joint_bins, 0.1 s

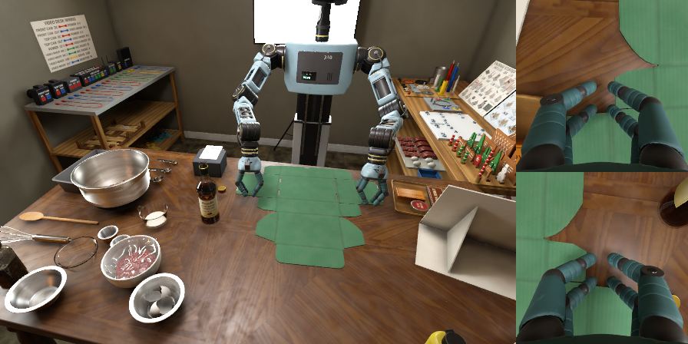R joints 59 19 -50 51 45 -69 104, 686 -203 938, 38 6 -93, 14 -99 -1, 14, tips 19 -15 131, 19 15 131, -19 15 131, -19 -15 131. L joints 47 22 -38 67 34 -77 113, 653 225 937, 38 -1 -93, 1 -100 2, 14, tips 18 15 131, 19 -15 131, -19 -15 131, -19 15 131. Torso joints 793. Base. Camera 1476 -8 1581, -81 -17 -56, -20 98 -1

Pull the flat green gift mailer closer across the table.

128 126 128 123 126 131 128 31 128 128 128 128 128 128 128 128 128 128 128 128 129 126 127 123 127 129 128 30 128 128 128 128 128 128 128 128 128 128 128 128 128 128 128 128
